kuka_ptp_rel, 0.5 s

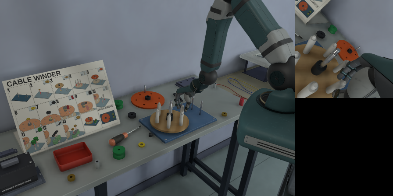R joints 24 43 135 -35 -3, 455 -158 87, -1 -3 -100, 93 -36 0, 23, tips 16 26 124, 25 64 126, 6 64 125. Torso joints 791. Base. Camera 41 937 787, 42 -76 -49, -86 -50 3

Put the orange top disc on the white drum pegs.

PTP_REL {A1 0.03, A2 -2.35, A3 0.36, A4 1.97, A5 -0.03}
GRIP(45.3)
SET_thumb({thumb_x -1.1, thumb_y -4.5, thumb_z 0.0})
SET_index({index_x -0.7, index_y 7.4, index_z 0.2})
SET_middle({middle_x 0.0, middle_y 7.1, middle_z 0.3})
